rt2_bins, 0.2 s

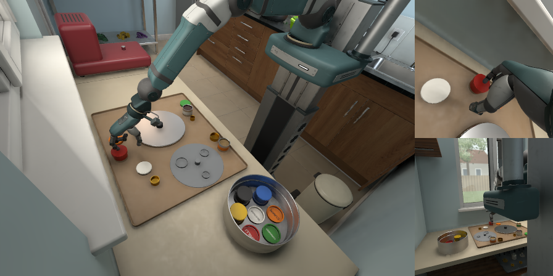R 742 -79 62, -5 5 -100, 98 -19 -6, 40, tips 15 8 124, 15 82 124, 6 43 74. Base. Camera 815 434 626, -46 -53 -71, -83 54 14

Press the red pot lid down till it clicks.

0 129 128 147 128 128 128 141 128 128 128 128 129 128 128 128 128 128 128 128
